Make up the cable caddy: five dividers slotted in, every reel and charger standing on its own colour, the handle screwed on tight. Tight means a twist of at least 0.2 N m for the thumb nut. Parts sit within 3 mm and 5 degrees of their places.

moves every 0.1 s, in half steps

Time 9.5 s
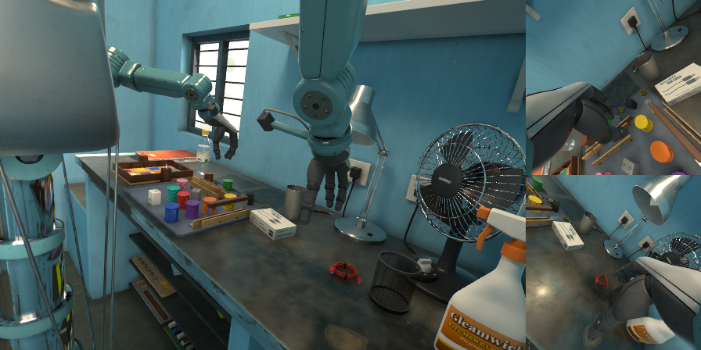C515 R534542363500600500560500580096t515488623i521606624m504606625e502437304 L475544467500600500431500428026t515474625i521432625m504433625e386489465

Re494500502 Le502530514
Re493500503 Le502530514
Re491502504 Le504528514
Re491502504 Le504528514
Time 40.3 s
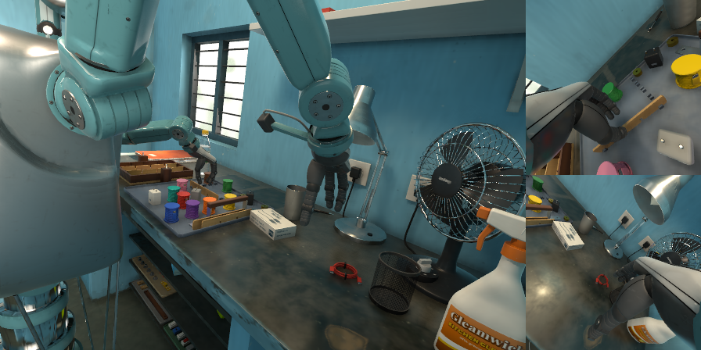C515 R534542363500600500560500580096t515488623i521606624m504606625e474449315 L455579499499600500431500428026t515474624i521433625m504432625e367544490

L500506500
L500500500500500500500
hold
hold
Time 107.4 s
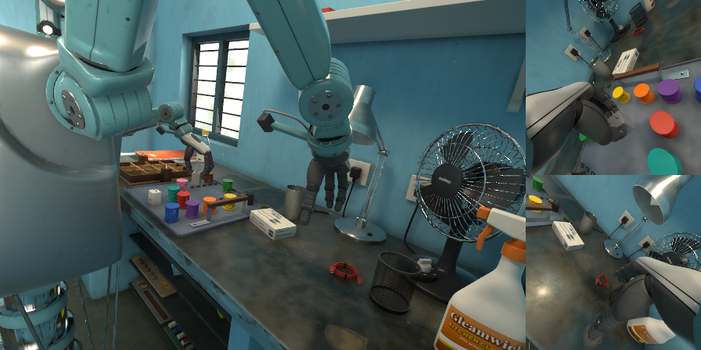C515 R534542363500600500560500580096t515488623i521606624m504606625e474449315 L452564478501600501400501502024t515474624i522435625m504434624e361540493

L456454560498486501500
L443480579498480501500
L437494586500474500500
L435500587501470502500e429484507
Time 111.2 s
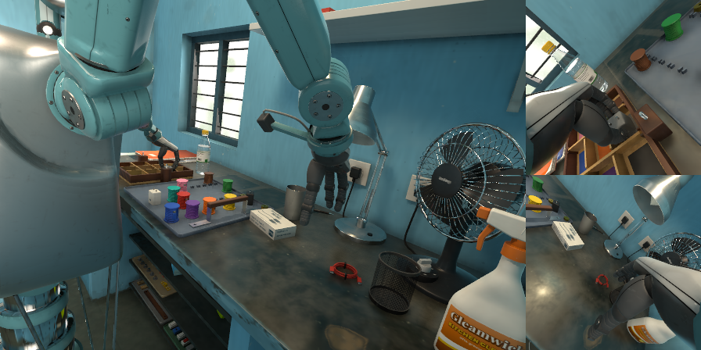C515 R534542363500600500560500580096t515488623i521606624m504606625e474449315 L408580538501600499431500428035t515479624i522429626m504428625e324536491

Lt500511500i500488500
hold
hold
hold
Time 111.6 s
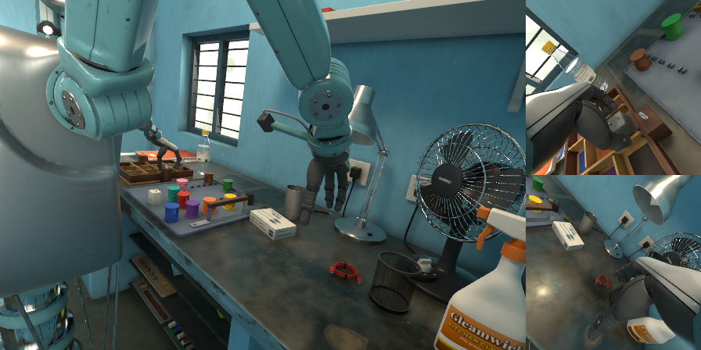C515 R534542363500600500560500580096t515488623i521606624m504606625e474449315 L408580538501600499431500428057t515489624i522417626m504417625e324536491

hold
hold
hold
hold
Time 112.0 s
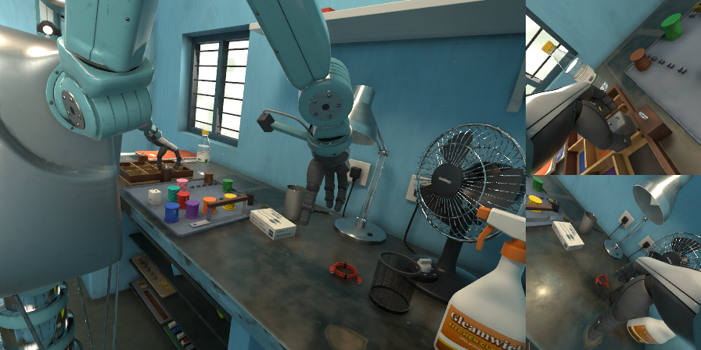C515 R534542363500600500560500580096t515488623i521606624m504606625e474449315 L408580538501600499431500428058t515490624i522417626m504417625e324536491

L499488494500502500500
L503464481500504500500
L506452465500514500500
L510460443500526500500
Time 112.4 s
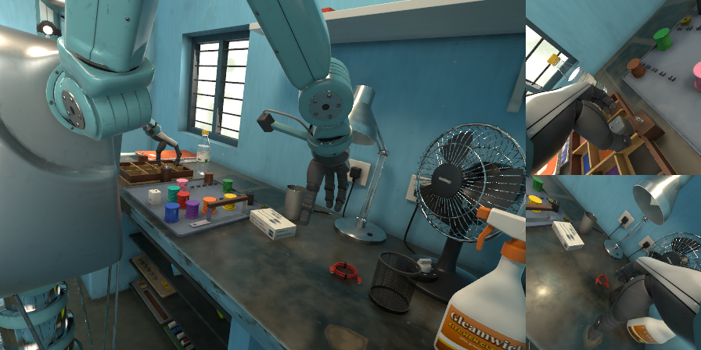C515 R534542363500600500560500580096t515488623i521606624m504606625e474449315 L408573532501600500426500433058t515490624i522417626m504417625e322534492

L514474433500534500500
L513486433498538501500
L510496439498538501500
L510500443500538500500
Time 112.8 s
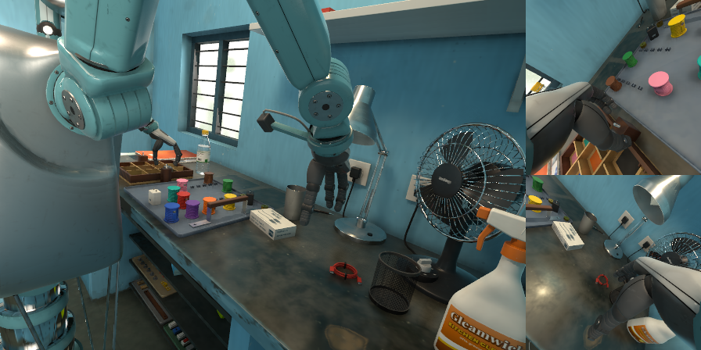C515 R534542363500600500560500580096t515488623i521606624m504606625e474449315 L411571518500600499410500456058t515490624i522417626m504417625e320532491

L511500445500538500500
L510500448498536501500
L511500450498536501500
L509500450500538500500
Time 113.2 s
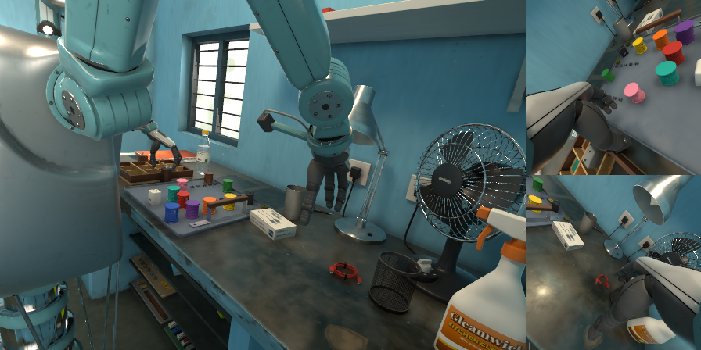C515 R534542363500600500560500580096t515488623i521606624m504606625e474449315 L413571507500600500402500482058t515490624i522417626m504417625e319532491

L509500450500538500500
L510500452500538500500
L510500452498538501500
L510500452498536501500
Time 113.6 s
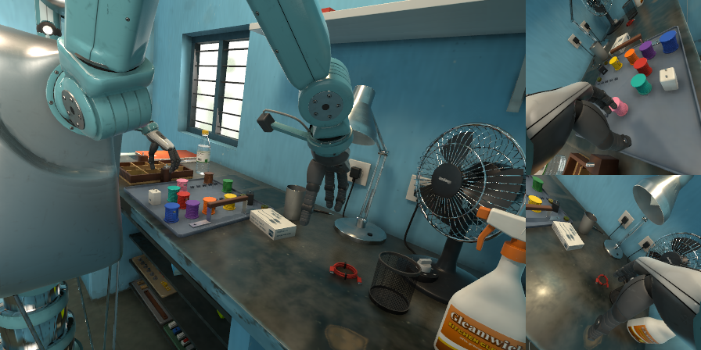C515 R534542363500600500560500580096t515488623i521606624m504606625e474449315 L415571497499600499400500510058t515490624i522417626m504417625e321533492

L510500452499536498500
L509500450499538498500
L508500448500538500500
L510500448500536500500
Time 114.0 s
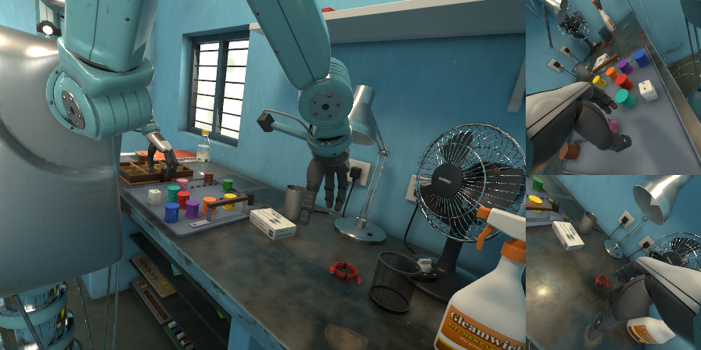C515 R534542363500600500560500580096t515488623i521606624m504606625e474449315 L417570486500600500407500536058t515490624i522417626m504417625e325535492

L511500445500536500500
L512500442500538500500
L511500436500538500500
L513504429500536500500
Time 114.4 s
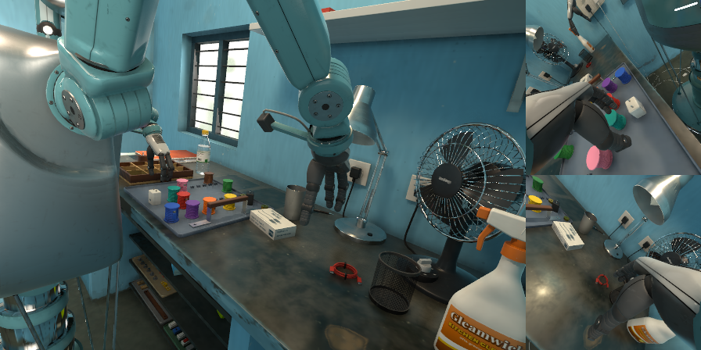C515 R534542363500600500560500580096t515488623i521606624m504606625e474449315 L420571473500600500420500560058t515490624i522417626m504417625e332538493

L514510431498530501500
L511520441498522501500
L508520459500512500500
L503512481
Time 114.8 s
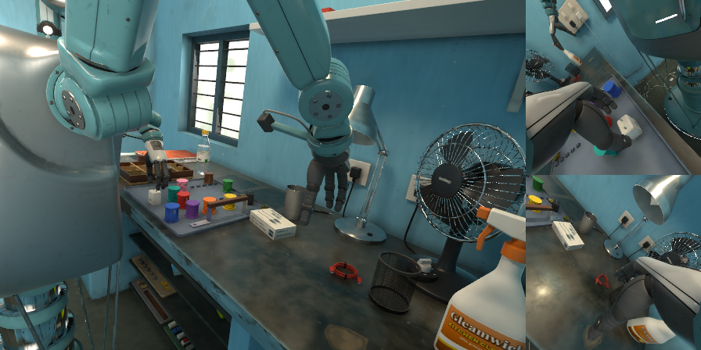C515 R534542363500600500560500580096t515488623i521606624m504606625e474449315 L422574462500600500429500571058t515490624i522417626m504417625e339542493

hold
hold
hold
L500520500t500494500i499505500m500505500
L500538500
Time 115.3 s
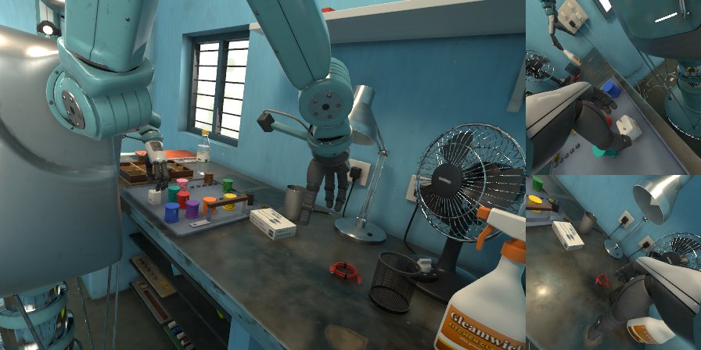C515 R534542363500600500560500580096t515488623i521606624m504606625e474449315 L422576462500600500429500571056t515489624i521418626m504418625e338543492

L500538500t500495500i500505500m500505500e496508495
L500526500t500496500i500505500m500505500
L501514502t500496500i500506500m500505500
Lt500496500i500506500m500505500
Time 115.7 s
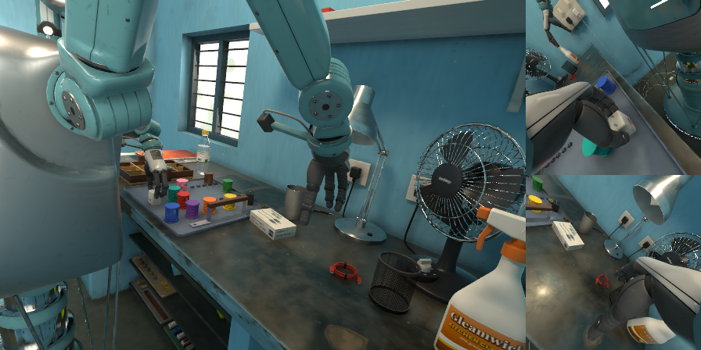C515 R534542363500600500560500580096t515488623i521606624m504606625e474449315 L422582462500600500429500571042t515482624i521426626m504425625e337544491

Lt500496500i500506500m500505500
Lt500496500i500506500m500505500
Lt500496500i500506500m500505500
Lt500501500i500501499m500505500
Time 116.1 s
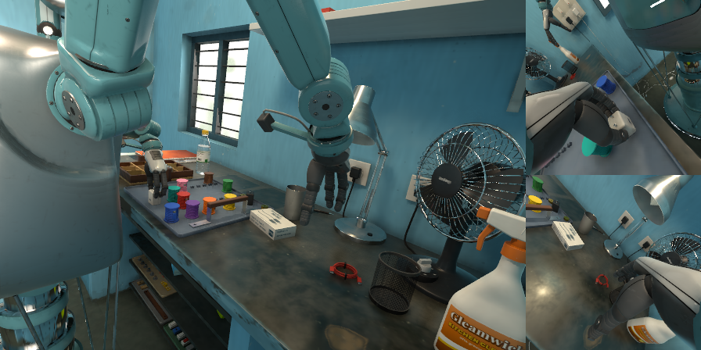C515 R534542363500600500560500580096t515488623i521606624m504606625e474449315 L422582462500600500429500571033t515480625i521431626m504431625e337544491

Lt500495499i500505499m500501500
Lt501483496i500511497m500503498
L500498500t502473493i499517495m500506497
L500492500t503471492i499518494m500508497
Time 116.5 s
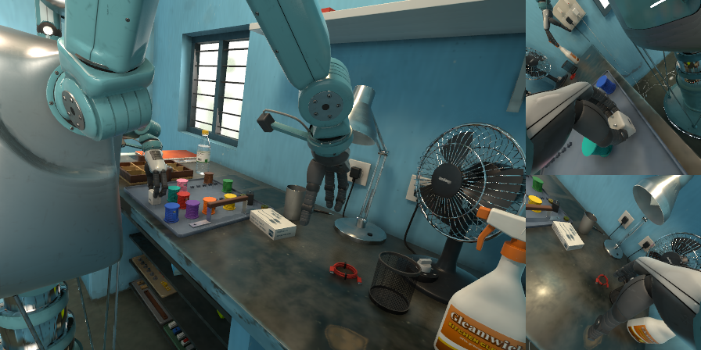C515 R534542363500600500560500580096t515488623i521606624m504606625e474449315 L422582462500600500429500571031t515478624i521433626m504432625e337544491

L499468503i499519494
L494442507
L482424523
L466420543
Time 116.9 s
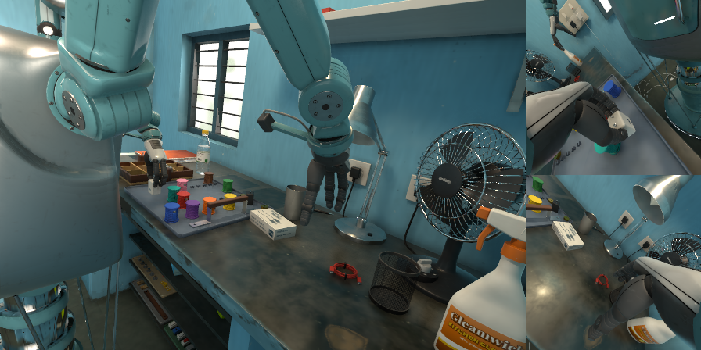C515 R534542363500600500560500580096t515488623i521606624m504606625e474449315 L420571465500600500429500571030t515478624i521433626m504432625e337539494

L450440565
L438468579
L431488587
L429496588
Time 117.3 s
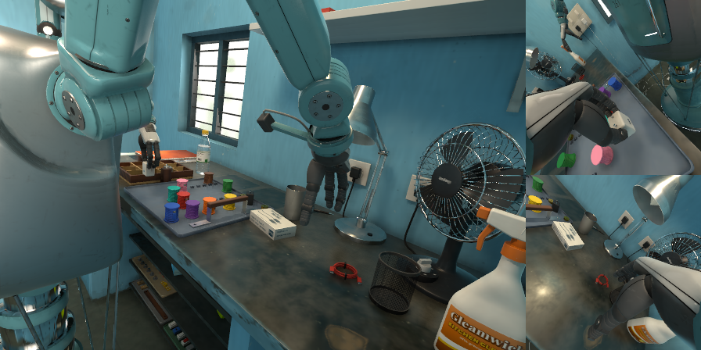C515 R534542363500600500560500580096t515488623i521606624m504606625e474449315 L408562480500600500429501571030t515478624i521433626m504432625e324531494

L432500589
L432502589
L432500589
L429500588
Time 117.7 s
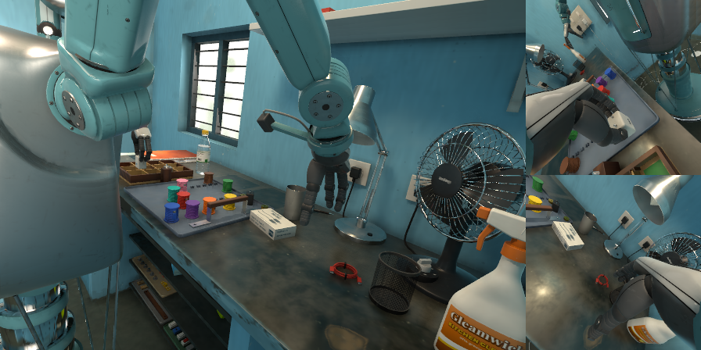C515 R534542363500600500560500580096t515488623i521606624m504606625e474449315 L393563499501600499429501571030t515478624i521433626m504432625e315527491

L431500587e483478496
L432502589
L433510588
L437524580
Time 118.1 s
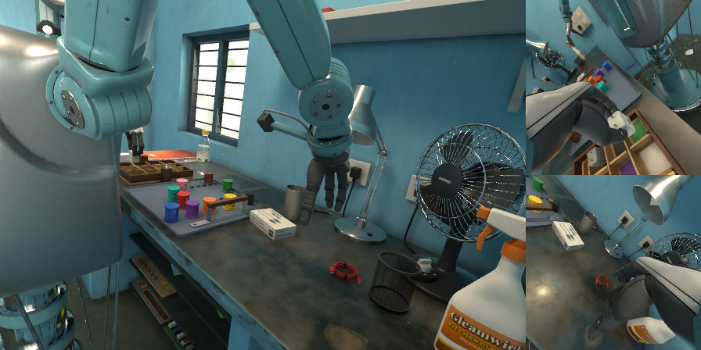C515 R534542363500600500560500580096t515488623i521606624m504606625e474449315 L378563518501600499429501571030t515478624i521433626m504432625e313524490

L456554554
L480580528
L493578509
L499556503
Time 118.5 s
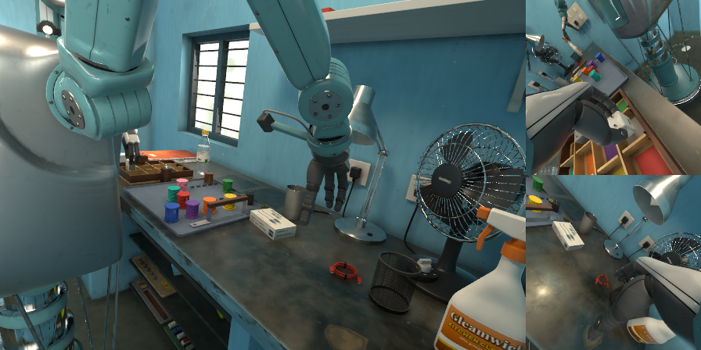C515 R534542363500600500560500580096t515488623i521606624m504606625e474449315 L372577526500600499429501571030t515478624i521433626m504432625e315528490

L502528499
L500510500
L500502500
hold
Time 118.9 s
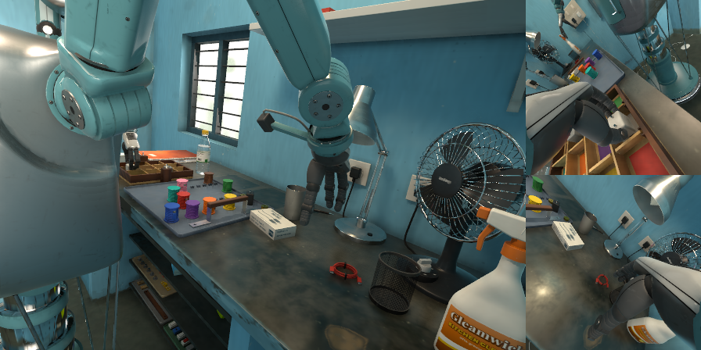C515 R534542363500600500560500580096t515488623i521606624m504606625e474449315 L372581526500600500429500571030t515478624i521433625m504432625e315529490

Lt502479494i499515496m500506498
Lt501493499i500505499m500502500
Lt500501500i500499500m500499500
Lt500501500i500499500m500499500
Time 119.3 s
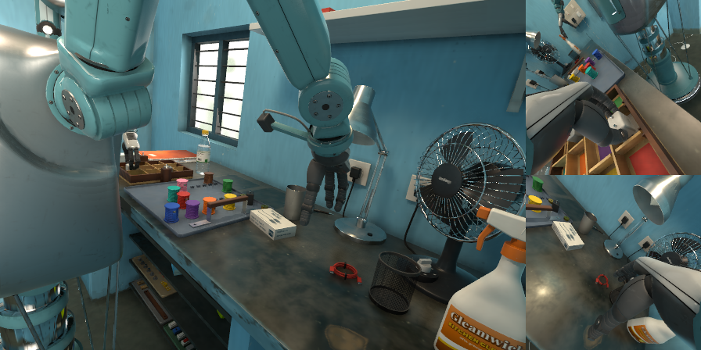C515 R534542363500600500560500580096t515488623i521606624m504606625e474449315 L372581526500600500429500571033t515479625i521432626m504431625e315529490

Lt500501500i500498500m500498500
Lt500502500i500498500m500498500
Lt500505500i500493500m500494500
Lt500509500i500488500m500489500
Lt500510500i500487500m500488500
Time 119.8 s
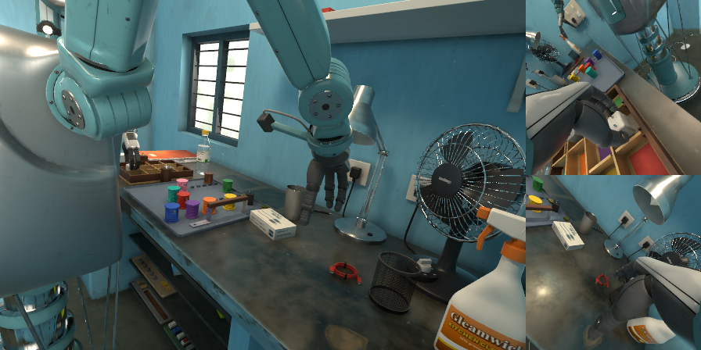C515 R534542363500600500560500580096t515488623i521606624m504606625e474449315 L372580526500600500429500571042t515483624i521427626m504424625e315529490

Lt501510500i500487500m500490501
Lt501512499i500486499m501493500
Lt500512500i500485499m500498500
Lt500501500i500497500m500501500
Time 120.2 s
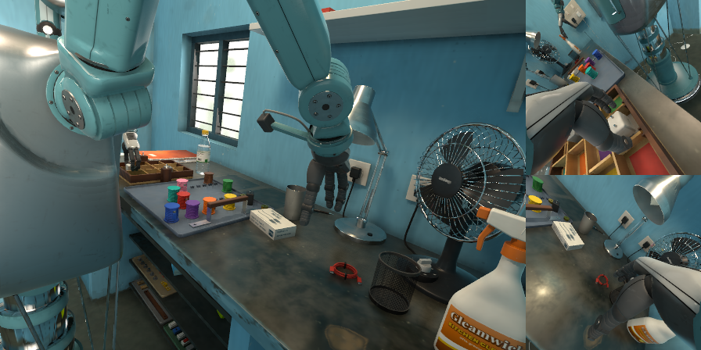C515 R534542363500600500560500580096t515488623i521606624m504606625e474449315 L372581526500600500429500571065t515494624i521412625m504414625e315529490

Li500503500m500501500
Lt500497500
Lt500498500i500503500
L500494500
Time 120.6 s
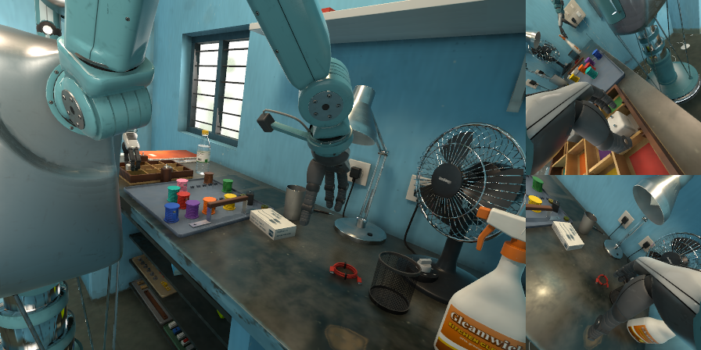C515 R534542363500600500560500580096t515488623i521606624m504606625e474449315 L372581526500600500429500571062t515492624i521415625m504415625e315529490

L504472500500498500500
L512446502500494500500
L535430505500486500500
L560428509500478500500
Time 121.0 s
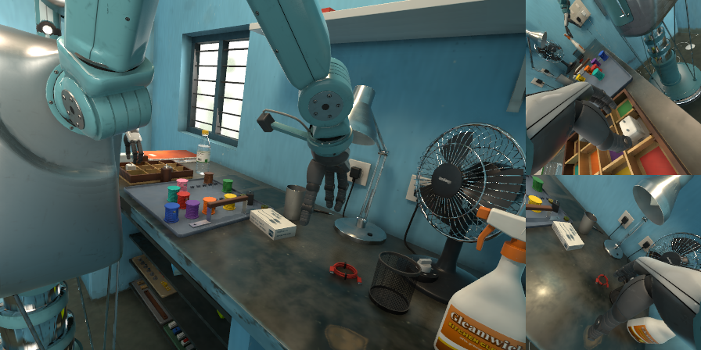C515 R534542363500600500560500580096t515488623i521606624m504606625e474449315 L375571526500600500426500567061t515491624i521416625m504415625e316527491

L585450511500470500500e540494522
L599474512500466500500e546500519
L599492512500464500500
L596498511500464500500
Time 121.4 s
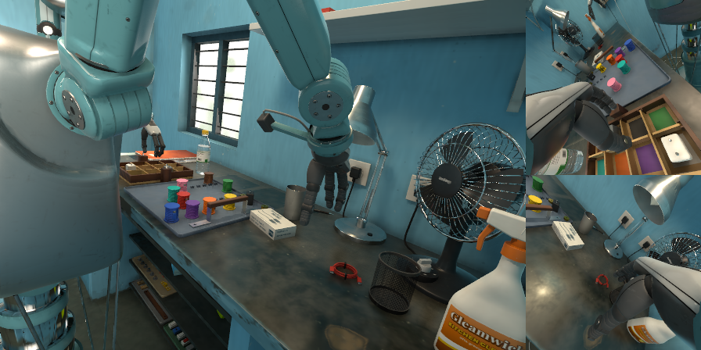C515 R534542363500600500560500580096t515488623i521606624m504606625e474449315 L394564528499600500412499548061t515491624i521416625m504415625e325527495

L592500510500464500500
L590500511501462497500
L590502511501462497500
L590502511502462499500
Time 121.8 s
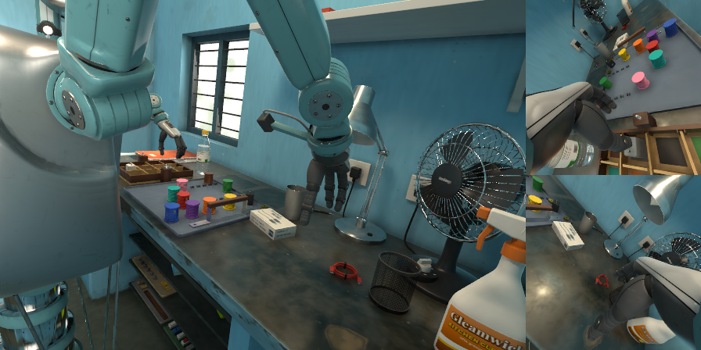C515 R534542363500600500560500580096t515488623i521606624m504606625e474449315 L414564531500600499402500522061t515491624i521416625m504415625e336529498

L591502513500462500500
L593502512502464499500
L599502512502464499500
L601506513502464499500
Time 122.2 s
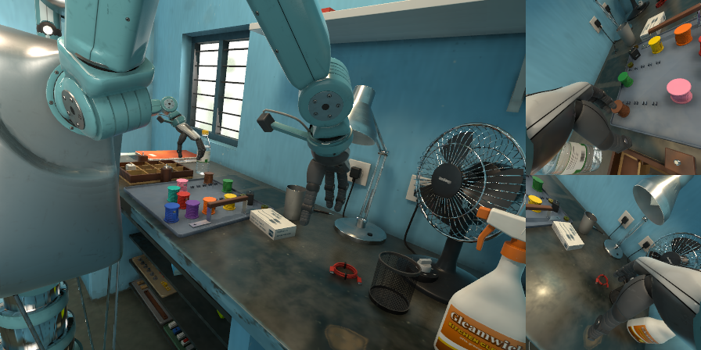C515 R534542363500600500560500580096t515488623i521606624m504606625e474449315 L434564533499600499400499495061t515491624i521416625m504415625e350529499

L599522512502468499500
L590540511502472499500
L560552509502480499500
L528554505502490499500
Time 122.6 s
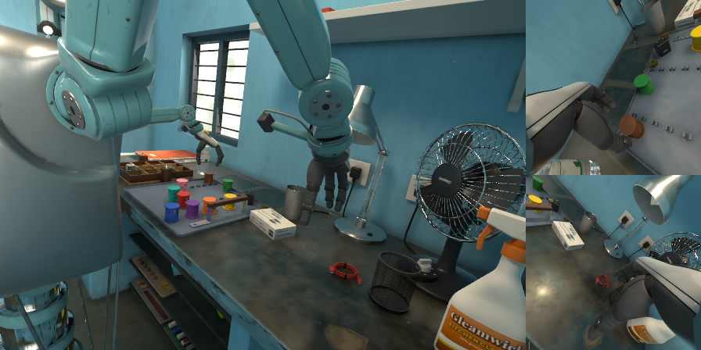C515 R534542363500600500560500580096t515488623i521606624m504606625e474449315 L452570536500600499403500475060t515491624i521416625m504415625e367530496

L507538501
L502516499
L500504500
hold
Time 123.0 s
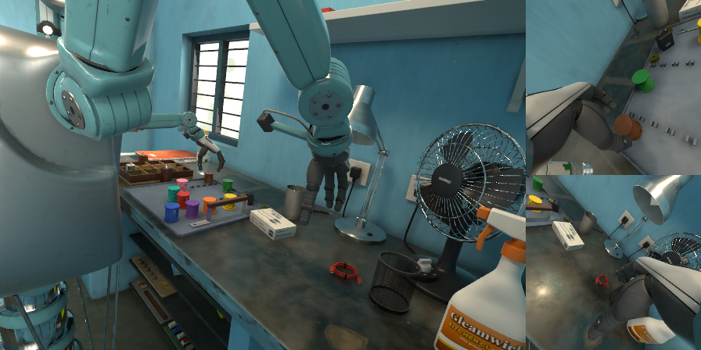C515 R534542363500600500560500580096t515488623i521606624m504606625e474449315 L453575536500600500403500474060t515491624i521416625m504415625e368532495

L498504501t500497500i500503500m500503500
L497518499500498500500t500495500i500506500m500505500e496500502
L499532498t500495500m500505500
L499532498t500495500i500505500m500505500
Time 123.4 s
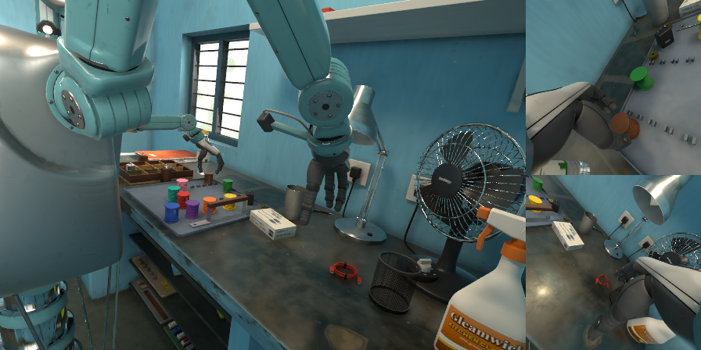C515 R534542363500600500560500580096t515488623i521606624m504606625e474449315 L453578536500600500404500473052t515487624i521421625m504420625e367532495

L499524498t500496500i500505500m500505500
L500510500t500496500i500505500m500505500
Lt500496500i500504500m500505500
Lt500496500i500504500m500505500
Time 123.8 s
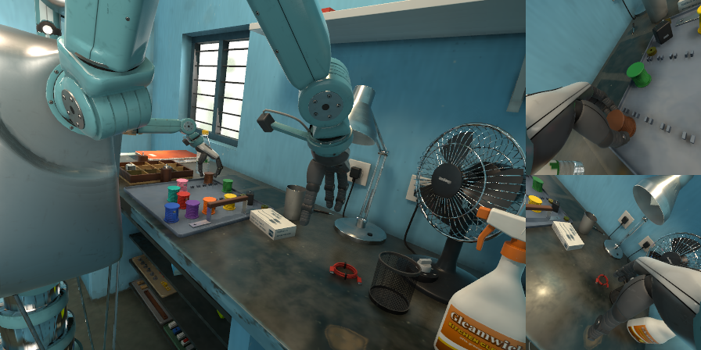C515 R534542363500600500560500580096t515488623i521606624m504606625e474449315 L453582536500600500404500473041t516482624i521427625m504426625e368534495

Lt500496500i500504500m500505500
Lt500496500i500504500m500505500
Lt499496500i500504500m500505500
Lt499500500i500499500m500501500
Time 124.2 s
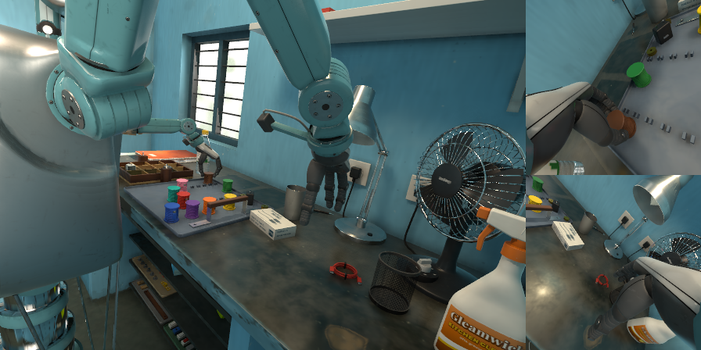C515 R534542363500600500560500580096t515488623i521606624m504606625e474449315 L453582535500600500404500473034t515479625i521431625m504431626e368534495

Lt500489498i500505499m500503499
Lt502479495i500512497m500506497
L500496500t503473492i500517495m500509496
L500474500m500510496
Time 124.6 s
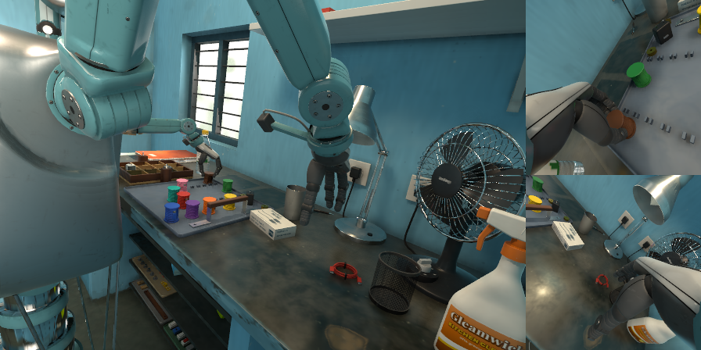C515 R534542363500600500560500580096t515488623i521606624m504606625e474449315 L453581535500600500404500473030t515476624i522432625m504431625e367534495

L498448501t502474492i499517495m500511497
L487428506
L472424512
L445450524
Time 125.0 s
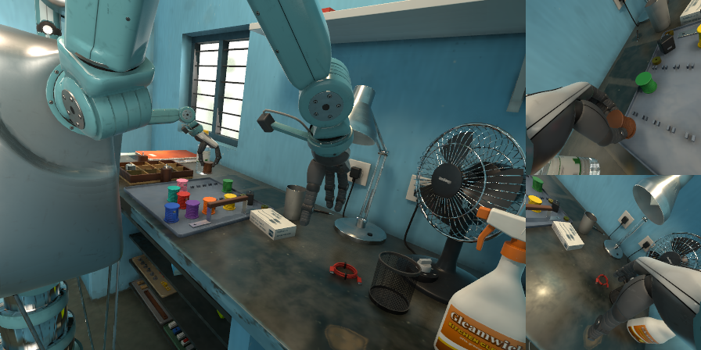C515 R534542363500600500560500580096t515488623i521606624m504606625e474449315 L450568537500600500404500473029t515476624i521432625m503431626e364529497

L420482532502500499500
L407498538503500497500
L406502539503500497500
L409508537
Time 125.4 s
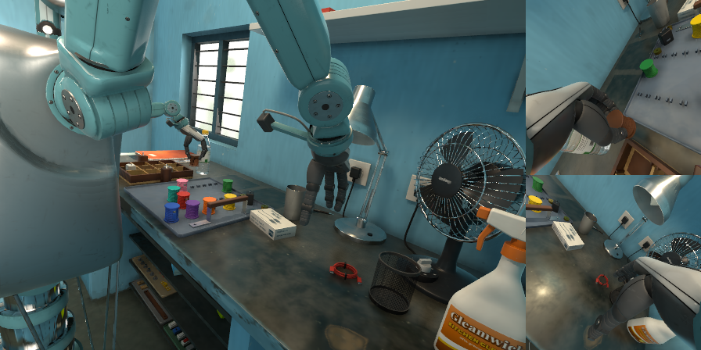C515 R534542363500600500560500580096t515488623i521606624m504606625e474449315 L432566544502600502404502473029t515476624i521432625m503431626e349529499

L417518534501500497500
L442544523e456512493
L470568511502500499500
L491566504
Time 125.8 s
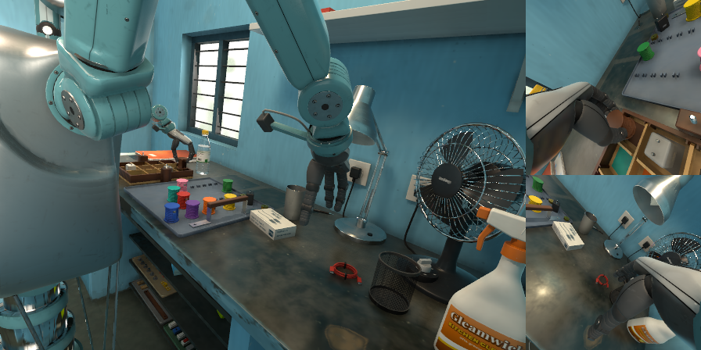C515 R534542363500600500560500580096t515488623i521606624m504606625e474449315 L419575549503600503404504473029t515476624i521432625m503431626e340532497

L500546500
L502522499
L500508500
hold
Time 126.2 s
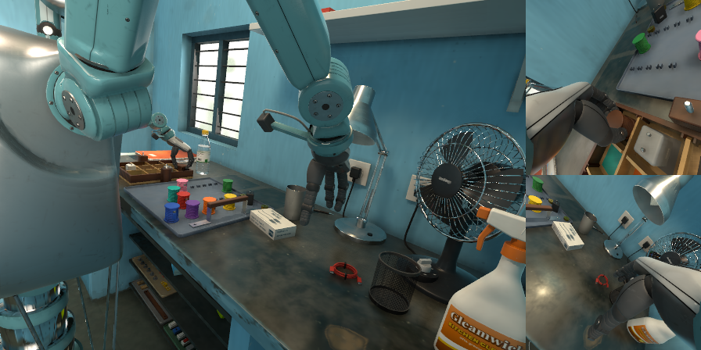C515 R534542363500600500560500580096t515488623i521606624m504606625e474449315 L419581549503600504404504473029t515476624i521432625m503431626e340534496

hold
Lt501487497i499509498m501506498
Lt500501500i500501500m500501500
Li500499500m500499500
Lt500501500i500498500m500498500
Lt500501500i500498500m500498500
Lt500502500i500497500m500497500
Lt500508500i500492500m500491500
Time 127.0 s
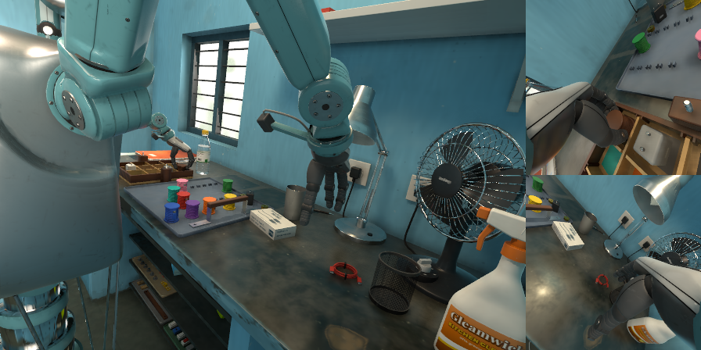C515 R534542363500600500560500580096t515488623i521606624m504606625e474449315 L419581549503600503404504473036t515479624i521429625m504428626e340535496

Lt500512500i500487500m500487499
Lm500487499
Lt501510500
Lt501510500m501498500
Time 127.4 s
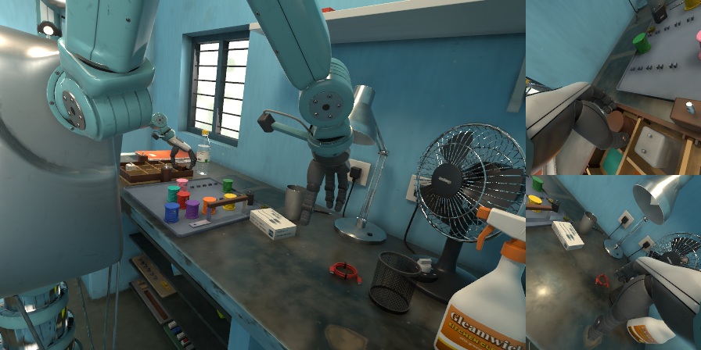C515 R534542363500600500560500580096t515488623i521606624m504606625e474449315 L419581549504600504404504473054t514485624i521416625m504415625e341534496

Lt501511500
Lt501512500
Lt502513500m500501500
Lt502513500
Lt502514500
hold
Lt503514500
L495488493t503515500
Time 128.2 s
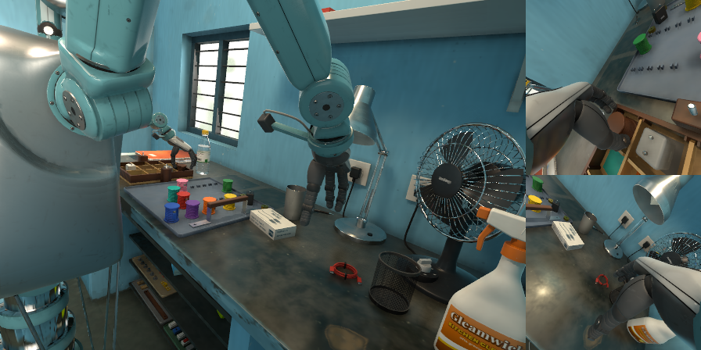C515 R534542363500600500560500580096t515488623i521606624m504606625e474449315 L420580550504600504404505474057t514488624i521416625m504415625e341534496

L497462488
L506448465500496500500t502507499
L522460430498486501500t499494500
L532482403496476502500t499491500
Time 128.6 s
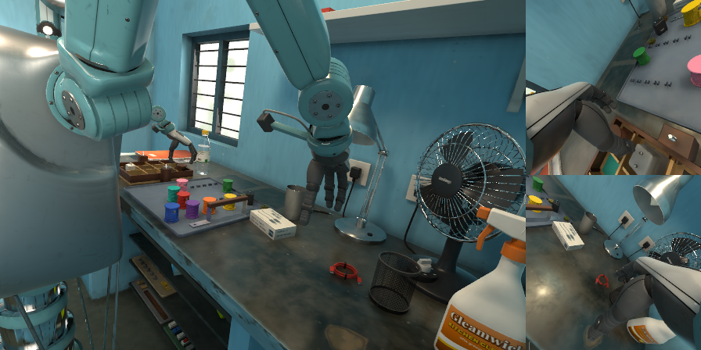C515 R534542363500600500560500580096t515488623i521606624m504606625e474449315 L422572539503600503406504467066t516497624i521416625m504415625e336532496

L533494394496468502500t499492500
L533498394496462502500
L532498399496460502500
L532500399496462502500
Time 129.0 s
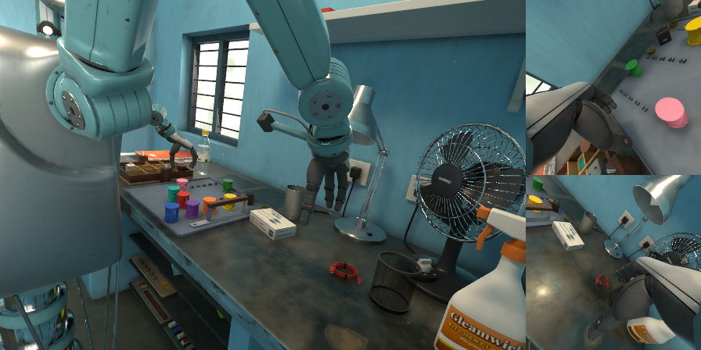C515 R534542363500600500560500580096t515488623i521606624m504606625e474449315 L429571517500600502418502443060t516491624i521416625m504415625e336536495

L533500396496464502500
L529510407496472502500e550524494
L522522430496482502500e538522492
L515524459498492501500
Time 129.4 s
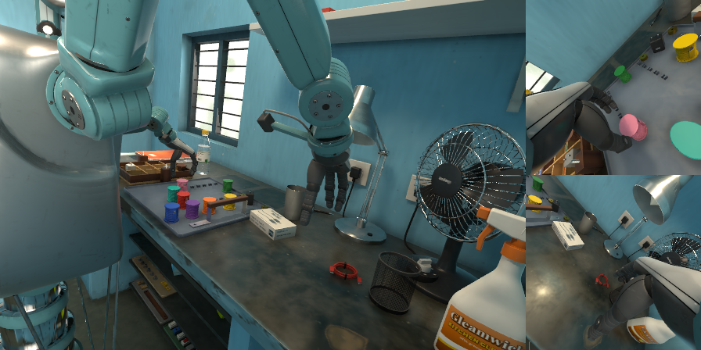C515 R534542363500600500560500580096t515488623i521606624m504606625e474449315 L434574499500600500429500429060t515491624i521416625m504415625e345541494

L505514482
hold
hold
hold
L500518500t500495500i500505500m500505500
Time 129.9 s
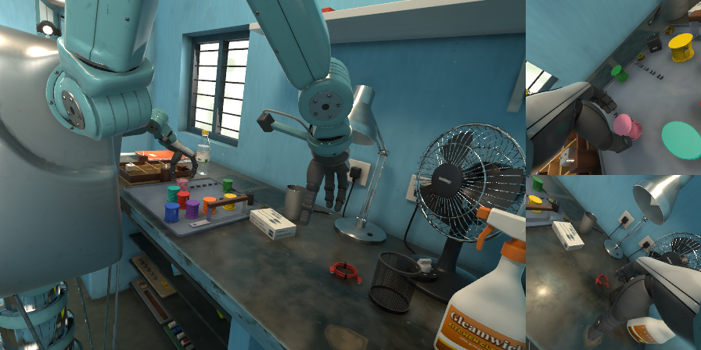C515 R534542363500600500560500580096t515488623i521606624m504606625e474449315 L435575498500600500430500429060t515491624i521416625m504415625e347542493

L500534500499500498500
L499534498t500495500i500505500m500505500
L500524500t500496500i500505500m500505500
Lt499496500i500505500m500505500
